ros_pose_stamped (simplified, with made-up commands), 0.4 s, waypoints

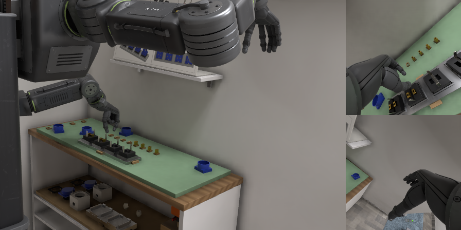R 399 -405 456, 0 0 -100, 100 0 0, 81, tips 13 -10 103, 18 89 104, 3 90 105, -11 90 102, -24 88 86. L 420 182 92, 1 1 -100, -100 -3 -1, 10, tips 13 -23 104, 13 -56 105, 6 -36 62, -8 -34 55, -18 -33 50. Base. Camera -501 -945 550, 72 64 -26, 68 -73 6
right_pose: {position: {x: 0.3989, y: -0.4049, z: 0.4556}, orientation: {x: -0.707, y: -0.707, z: 0.000, w: 0.001}}
right_gripper: {position: 0.0806}
right_thumb: {thumb_x: 0.0125, thumb_y: -0.0104, thumb_z: 0.1033}
right_index: {index_x: 0.0177, index_y: 0.0890, index_z: 0.1043}
right_middle: {middle_x: 0.0033, middle_y: 0.0896, middle_z: 0.1053}
right_ring: {ring_x: -0.0105, ring_y: 0.0899, ring_z: 0.1022}
right_little: {little_x: -0.0237, little_y: 0.0878, little_z: 0.0858}
left_pose: {position: {x: 0.4201, y: 0.1823, z: 0.0915}, orientation: {x: -0.718, y: 0.696, z: -0.002, w: 0.006}}
left_gripper: {position: 0.0099}
left_thumb: {thumb_x: 0.0125, thumb_y: -0.0233, thumb_z: 0.1044}
left_index: {index_x: 0.0131, index_y: -0.0555, index_z: 0.1050}
left_middle: {middle_x: 0.0056, middle_y: -0.0362, middle_z: 0.0618}
left_ring: {ring_x: -0.0082, ring_y: -0.0337, ring_z: 0.0552}
left_little: {little_x: -0.0175, little_y: -0.0328, little_z: 0.0499}
base: {forward: 0.0000, left: 0.0000, turn_left: 0.000}

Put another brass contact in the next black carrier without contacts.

right_pose: {position: {x: 0.3999, y: -0.4050, z: 0.4552}, orientation: {x: -0.707, y: -0.707, z: 0.000, w: 0.002}}
left_pose: {position: {x: 0.5131, y: 0.1481, z: 0.0675}, orientation: {x: -0.716, y: 0.699, z: -0.002, w: 0.001}}
left_gripper: {position: 0.0096}
left_thumb: {thumb_x: 0.0127, thumb_y: -0.0237, thumb_z: 0.1044}
left_index: {index_x: 0.0127, index_y: -0.0547, index_z: 0.1049}
left_middle: {middle_x: 0.0055, middle_y: -0.0362, middle_z: 0.0620}
left_little: {little_x: -0.0177, little_y: -0.0332, little_z: 0.0496}
base: {forward: -0.0001, left: 0.0001, turn_left: 0.000}
